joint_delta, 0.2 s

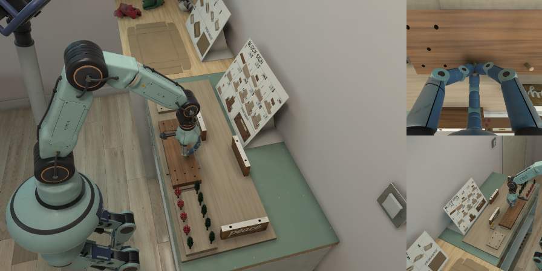R joints -5 13 112 -1 45 -54, 416 41 72, 0 0 -100, 50 87 0, 2, tips 0 -8 145, 8 5 145, -9 5 146. Torso joints 227. Base. Camera 257 -720 1033, 18 64 -74, 97 -25 2

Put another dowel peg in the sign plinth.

R500502501500497500498t500511494i485493491m514493492
